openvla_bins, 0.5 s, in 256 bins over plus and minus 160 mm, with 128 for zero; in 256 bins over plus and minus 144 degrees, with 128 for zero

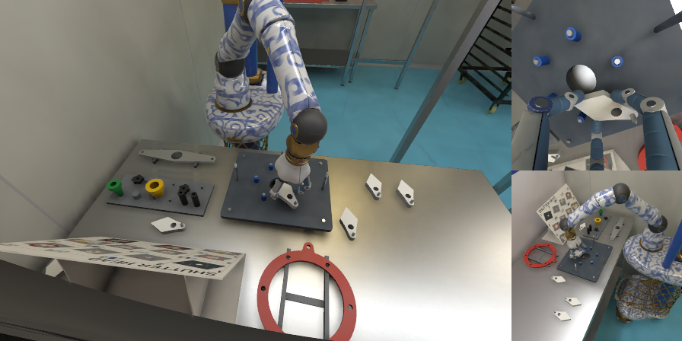R 85 50 691, -10 56 82, 27 81 -52, 47, tips 0 -29 146, 27 17 146, -30 17 147. Base. Camera 620, -1 -68 -73

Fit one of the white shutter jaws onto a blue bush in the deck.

127 131 134 123 130 126 58 128 127 129 128 128 128 128 128 128 128 128 128
